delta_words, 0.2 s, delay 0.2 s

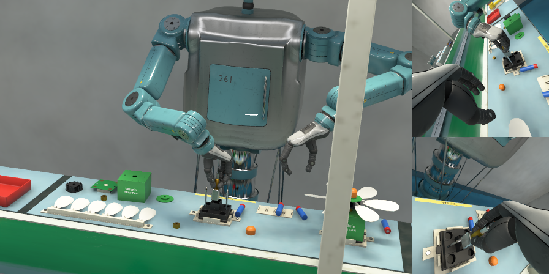R 63 701 1706, 0 100 0, 85 0 52, 3, tips 15 38 124, 24 59 126, 6 53 124. L 285 608 1617, 0 100 0, 97 0 25, 46, tips 15 -16 124, 21 -77 126, 4 -77 125. Base. Camera 810, 1 31 95, 100 -5 0

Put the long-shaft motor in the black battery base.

R right 1 down 11 near 2 tipaway 4 ccw 1 tipright 2 close 3t501511496i498490496m500497499 L right 0 open 1t500500500i500500500m500501500
